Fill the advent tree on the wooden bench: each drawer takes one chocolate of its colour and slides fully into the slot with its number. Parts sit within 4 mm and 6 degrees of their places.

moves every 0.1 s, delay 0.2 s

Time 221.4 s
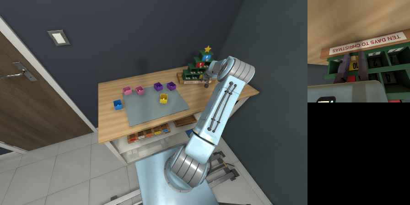C549 R602640436498588548400499499021e578561342

R449499496493527511500
R448499496492528511500
R449499497492529510500
R449499497493529509500
R448499497493529508500
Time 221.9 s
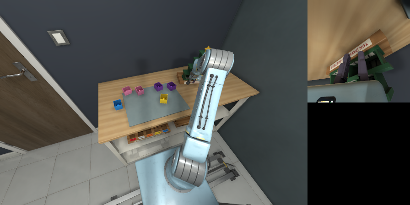C549 R573640433500593537412482545021e556553345

R449498496493529507500
R450499497493529507500e460502504
R450499497494530506500e462504503
R450499498494530505500
R449499498494530504500
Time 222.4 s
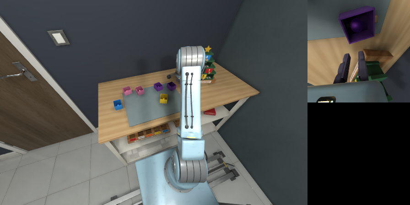C549 R548639431502597525447480582021e531552348

R449499497493530504500
R450499497494529503500
R450499497494530502500
R449500497494531501500
R450500497495530500500
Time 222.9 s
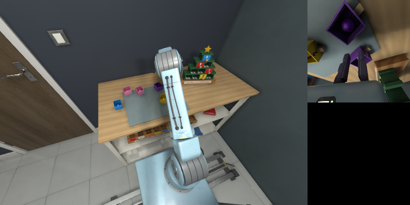C549 R521638430503599512501488599021e510557349

R449500497495530500500
R448500497495530499500
R450500498495530498500
R449501497495530498500
R451502497496526498500
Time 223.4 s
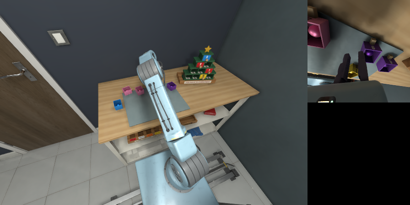C549 R493638428505600499554498584021e493568350

R453503497497520498500
R464506498498512498500
R480510499
R493510499500501500500
R498505499
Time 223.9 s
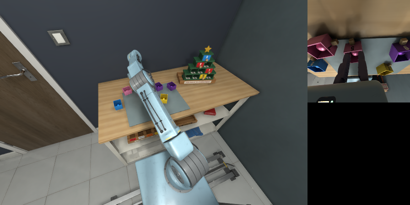C549 R465639426507599488587500549021e483585354

R499501500
hold
hold
hold
R501507500500501501500
R502514500501502501500
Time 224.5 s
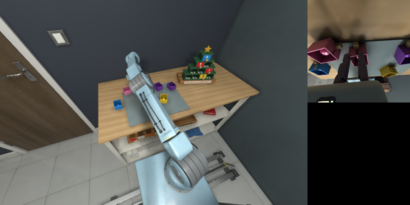C549 R463642426507599487587500549021e482586354

R503520499
R502523498
R501521498
R501516498
R500508499
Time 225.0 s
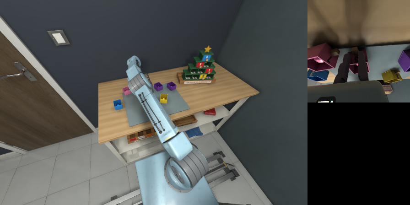C549 R464650426506599488588501547021e480587354

R498503499
R498501499
hold
hold
R500500500500500500479
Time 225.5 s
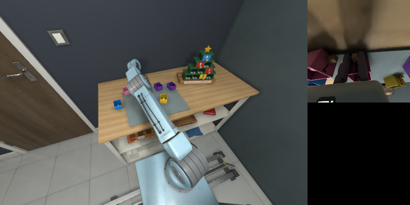C549 R464654425506599488588501547021e479588353

hold
hold
hold
hold
hold
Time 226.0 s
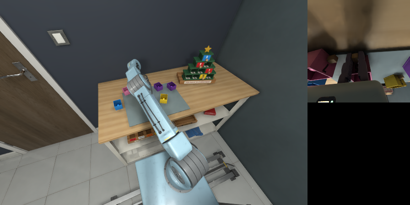C549 R464654425506599488588501547014e479588353

R500495500
R500490500
R500481500500500501500
R501476500500499502500
R504478500499496503500
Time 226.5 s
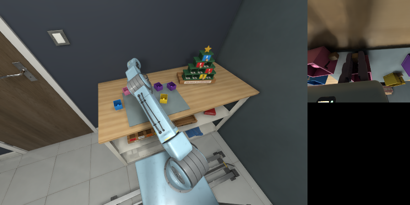C549 R464651425505599488588501547014e479587353

R507484499498493503500
R510490499498491502500
R511494498498491501500
R511497498499491500500
R512496498499491500500
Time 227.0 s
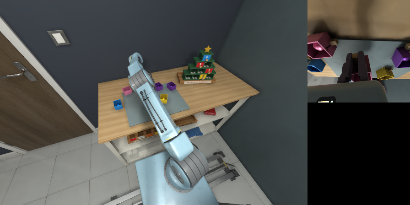C549 R467642425502599487582506556014e483581353

R512496498500492500500
R512498499500492500500
R511497498500492500500
R511497498500492500500
R511498498500492500500
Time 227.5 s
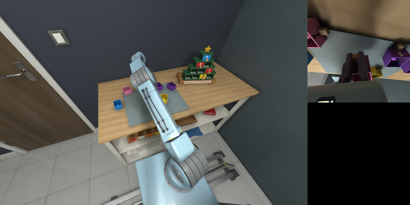C549 R473641424504599487572506569014e485577352

R511498499500492500500
R511497499500492500500
R511498498500492500500
R511498498500492500500
R511498498500492500500
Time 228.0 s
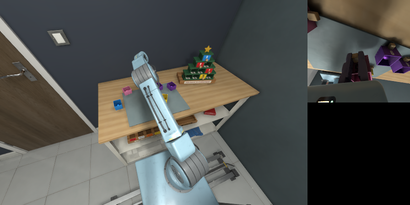C549 R479639423506599488561506579014e487572351

R512498498500492500500
R512497498500492500500
R512497499499492500500
R511498499499492500500
R511498498500492499500
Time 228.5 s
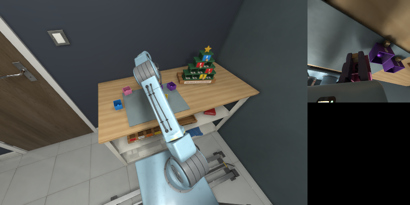C549 R485638422508599489549506587014e490568349

R512497498501491499500
R514497498502490499500
R515498498503491499500
R515497497502493498500
R514497498501495498500
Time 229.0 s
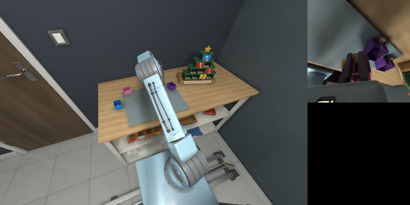C549 R493637421511599492533504594014e493564348

R508498499501498499500
hold
R500500500
R500500500500500500500
hold
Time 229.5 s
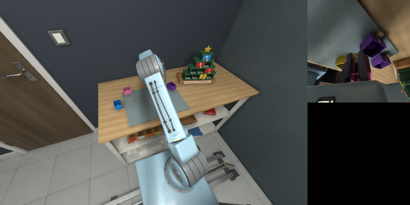C549 R497636420513599495527501596014e494560346

R500500500 B500491500
B500476500
B500461500
B501452500
B501451500
B500457500
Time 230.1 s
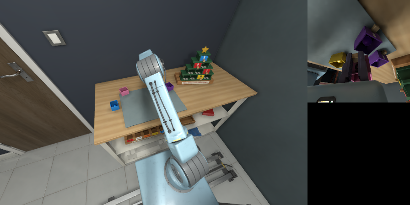C549 R497636420513599495527501596014e495560346

B500470500
B501486500
hold
hold
hold
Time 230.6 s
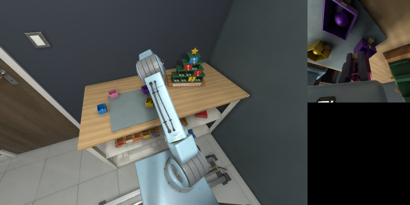C549 R497636420512599495527501596014e494560346

hold
hold
R507500499499499500500
R514501498
R519501497498497501500
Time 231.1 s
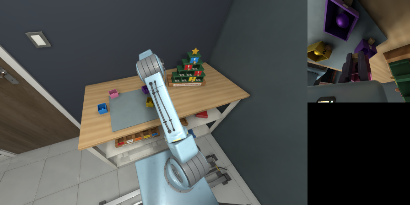C549 R497636420513599495527501596014e494560346

R520501497497495502500
R520500498497493502500
R518500498498492501500
R516501497499491500500
R516501497500491500500
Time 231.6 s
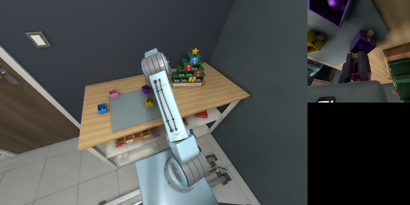C549 R506637419511599493521505598014e500558347

R516501498500491500500
R515501498500491500500
R514501498500491500500
R514500498500492500500
R515500498500491500500
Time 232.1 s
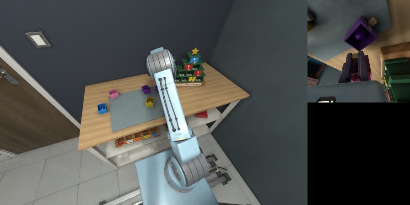C549 R515638418512599494503506600014e505555346

R514501498500491500500
R515500498500491500500
R515501498500491500500
R515501498500491500500
R515501498500492500500
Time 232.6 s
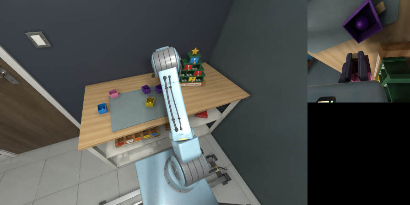C549 R522638417512599496488506599014e510553346

R515500498500491500500
R516500498500491500500
R516501498500491500500
R516501497500491500500
R516500498500491500500
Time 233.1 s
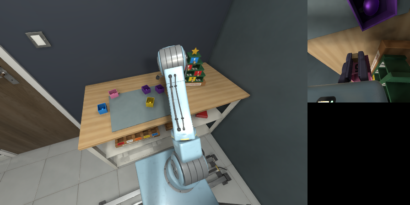C549 R530638416513599498472506596014e515551345

R516500498500490500500
R516501498500490500500
R517501497500490500500
R517501498500490500500
R517501498500490500500
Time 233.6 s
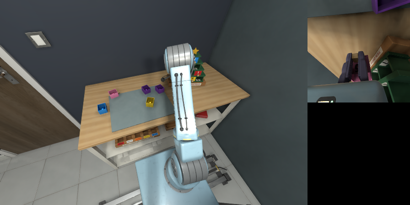C549 R540639414513599501453506588014e521549344

R517501498500490500500
R518501497500490500500
R518500497500490500500
R518500498500489500500
R518501498500489500500
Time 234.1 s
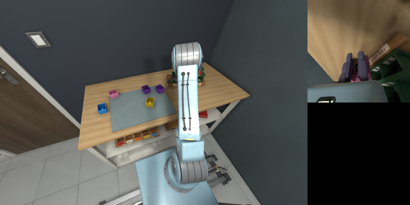C549 R549640413512599503437506578014e528547344

R519502497500489500500
R520501497500489500500
R520501498501488500500
R521501498501488500500
R521501497500488500500
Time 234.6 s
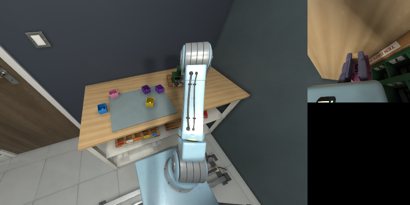C549 R558640412512599505424505565014e536546343

R521501498500487500500
R521501498500487500500
R522501498501487499500
R522501498501487499500
R522501498501488500500
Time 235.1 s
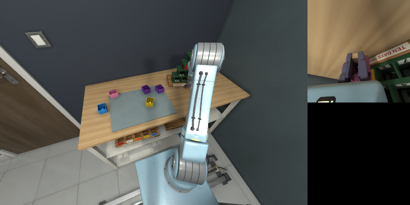C549 R571641411510599509410505543014e546546341

R522501498500488500500
R523501498501487500500
R522501499501487500500
R523501500501487501500
R524501501501487502500
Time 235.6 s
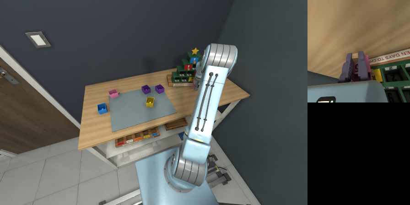C549 R583641410508599512402505520014e556547339

R524501504500489503500
R521502509500491503500
R512501516500494502500
R504500518499497501500
R499500514
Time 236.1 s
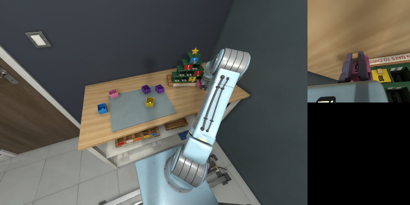C549 R595642412501599514400502498014e568552339

R499500508
R499499504
R499500503
hold
hold
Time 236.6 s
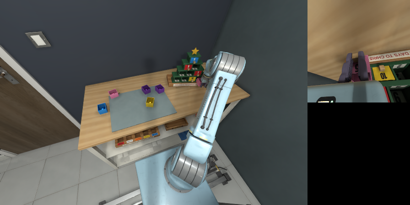C549 R596642418500599513400501495014e569557343

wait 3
R500500502501500501500
R500500504
R500500505501499501500
R499500506
R500500506
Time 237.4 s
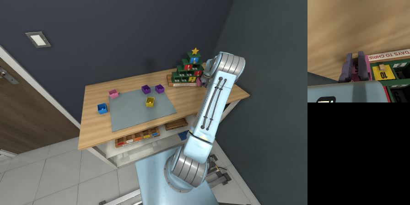C549 R596642419499599514400500496014e569557344

R500500506
R500500505
hold
hold
hold
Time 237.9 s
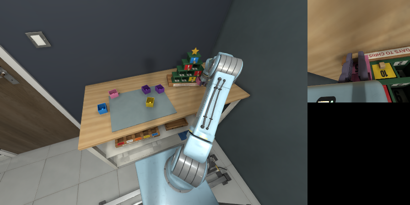C549 R596642422499599514400499494014e569560345

R500500505
R499500510
R499500511
R500500509
R500500506
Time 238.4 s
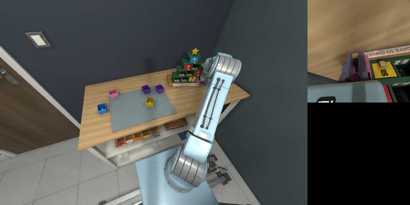C549 R596642424499599514400499494014e569561347

R499500503500500500510
R500500500500500500507
hold
R500500500
R499500500501500500500
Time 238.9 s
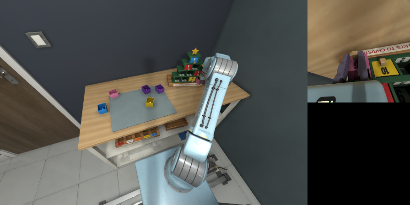C549 R596642427499599514400499494024e569564348

R498500500506500501500
R497500500512500501500
R498498500515500500500
R498499500515500501500
R500499500515500501500
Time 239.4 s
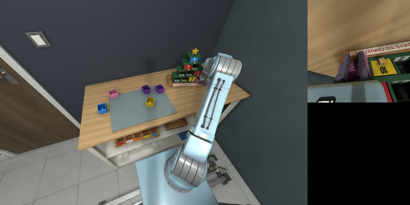C549 R595642427498597523400499494021e570560345

R501499500515501501500
R500497500514500501500
R500498501513500501500
R500498501509500500500
hold
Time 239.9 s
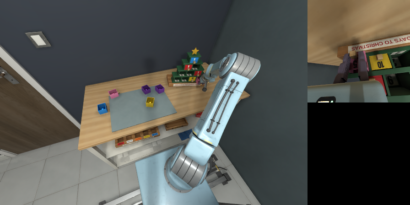C549 R595642427497587548400499495021e577554336

hold
hold
hold
R500500502
R500499504
R500498505
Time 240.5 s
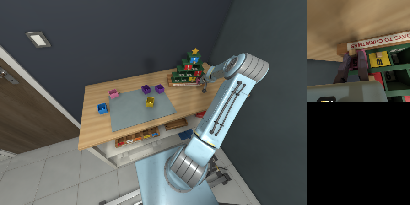C549 R595641427497583555400500495021e580554333

R500498506
R500499506
R500499506
R500500505
R499500506
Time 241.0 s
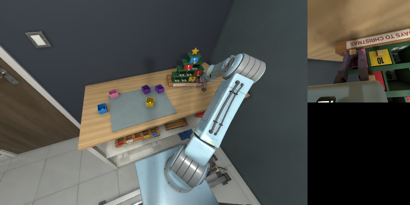C549 R595640430497583555400500495021e579555335

R500500506
R500500506
R500501505
R499500506
R500500506
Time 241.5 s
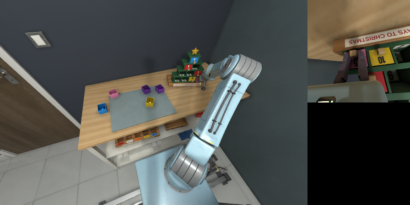C549 R595640433497583555400500494021e578557337

R500500506
R500500505
R500501505
R500501506
R500500505
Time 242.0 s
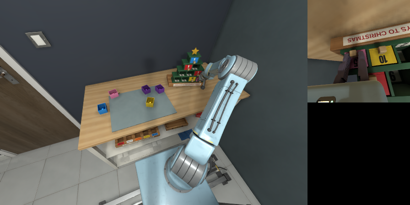C549 R594640436497583555400500494021e577558339

hold
R500500500
R499500500
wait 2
R500500500
hold
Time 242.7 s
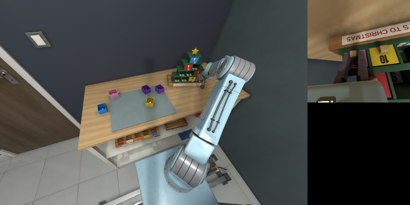C549 R594641438497583555400500495021e577559341

R500500499
R500499495
R500498489
R501497480500501501500
R499498474499502502500
R487497477498506503500
R472498484496511506500
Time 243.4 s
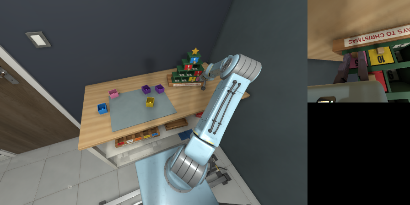C549 R594640433497583555400499495021e578556337

R460498492493518509500
R455498496491524512500
R451497500490528513500
R451497500490530513500
R451497501491530511500
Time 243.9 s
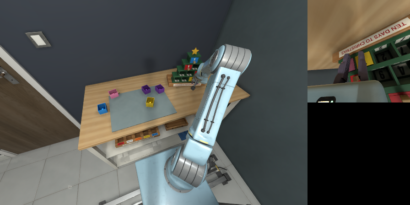C549 R579639425498588548403486522021e563547336

R452497502491531510500
R452497502491531509500
R452498502491531508500
R453498502491531507500
R453498503492531506500
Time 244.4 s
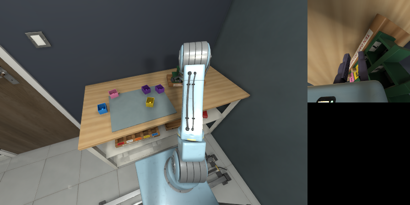C549 R550637426502595530440477577021e534546342

R451498503492532505500
R452498502492532504500
R453499502492532502500
R452499503493533501500
R452499503493533500500
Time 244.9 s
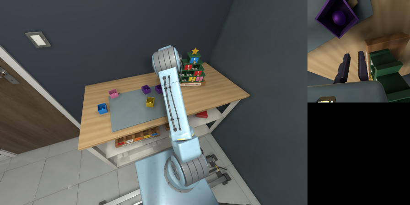C549 R524635427505599513496487599021e510553346

R453499502493533500500
R452500502494533499500
R452500502494532497500
R452501503494532496500
R453503503494531496500
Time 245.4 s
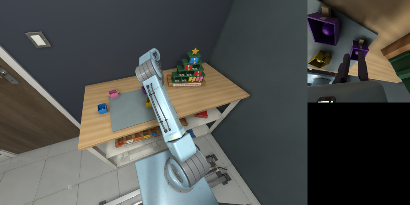C549 R498635428509600495554499584021e493567350

R460508502496523496500
R468512501498516497500
R482515500499508499500
R495514500499503500500
R500509500
